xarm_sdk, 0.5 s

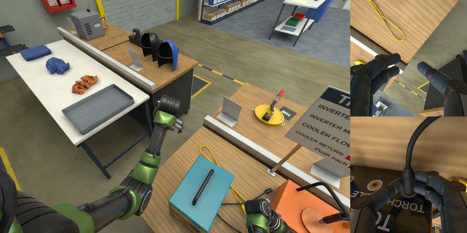R 301 -419 70, 7 -34 -94, 48 83 -27, 13, tips 0 -15 144, 12 17 147, -12 14 146. L 621 97 312, 23 -37 -90, 17 93 -34, 27, tips 0 23 146, 12 -21 146, -12 -22 147. Base. Camera 110 14 978, 66 11 -74, 17 -99 0
right.set_servo_cartesian([300.8, -418.8, 70.2, -163.9, 13.0, 153.8])
right.set_gripper_position(87)
right.move_thumb(0.0, -14.6, 143.6)
right.move_index(11.5, 16.7, 146.6)
right.move_middle(-11.5, 14.0, 145.7)
left.set_servo_cartesian([620.8, 97.1, 311.8, -159.3, 16.1, 175.9])
left.set_gripper_position(180)
left.move_thumb(0.0, 22.6, 145.8)
left.move_index(11.5, -20.9, 146.2)
left.move_middle(-11.5, -21.6, 146.7)
base.move(0.0, 0.0, 0.0)

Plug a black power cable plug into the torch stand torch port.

right.set_servo_cartesian([316.1, -427.3, 70.5, -163.9, 13.4, 153.9])
right.set_gripper_position(0)
right.move_thumb(0.0, 14.0, 128.0)
right.move_index(11.5, -14.2, 129.6)
right.move_middle(-11.5, -13.1, 131.4)
left.set_servo_cartesian([621.1, 96.9, 311.6, -159.3, 16.0, 175.9])
left.set_gripper_position(177)
left.move_thumb(0.0, 22.5, 145.8)
left.move_index(11.5, -21.0, 146.1)
left.move_middle(-11.5, -21.2, 146.0)
base.move(0.1, 0.0, 0.0)
